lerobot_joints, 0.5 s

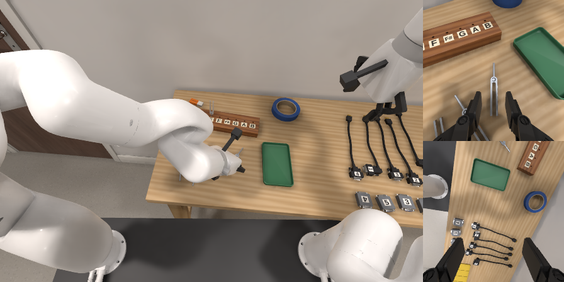R joints 48 -49 -36 127 -23 92 -81, 363 -371 1095, 5 8 -100, 98 19 7, 89. L joints 15 2 37 142 -100 12 112, 331 -58 855, 51 -36 -78, -57 -82 0, 40. Camera -30 1 1495, 56 1 -83, 1 -100 0
{"right_j1.pos": 48.0, "right_j2.pos": -49.5, "right_j3.pos": -36.0, "right_j4.pos": 126.5, "right_j5.pos": -23.4, "right_j6.pos": 91.7, "right_j7.pos": -81.2, "right_grip.pos": 100, "left_j1.pos": 14.7, "left_j2.pos": 2.4, "left_j3.pos": 37.1, "left_j4.pos": 142.3, "left_j5.pos": -99.9, "left_j6.pos": 11.7, "left_j7.pos": 112.4, "left_grip.pos": 44}

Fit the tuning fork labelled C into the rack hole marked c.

{"right_j1.pos": 48.0, "right_j2.pos": -49.5, "right_j3.pos": -35.9, "right_j4.pos": 126.5, "right_j5.pos": -23.4, "right_j6.pos": 91.8, "right_j7.pos": -81.2, "right_grip.pos": 100, "left_j1.pos": 15.3, "left_j2.pos": 9.2, "left_j3.pos": 37.4, "left_j4.pos": 139.8, "left_j5.pos": -109.8, "left_j6.pos": 16.1, "left_j7.pos": 120.7, "left_grip.pos": 44}
